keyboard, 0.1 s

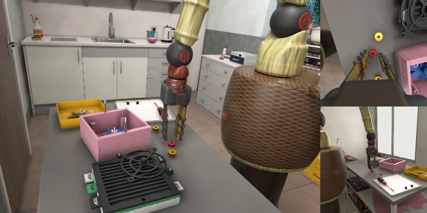R 69 385 706, 0 100 0, -94 0 -35, 35. Camera 434, 3 37 93, 100 -7 0

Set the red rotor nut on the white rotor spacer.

-
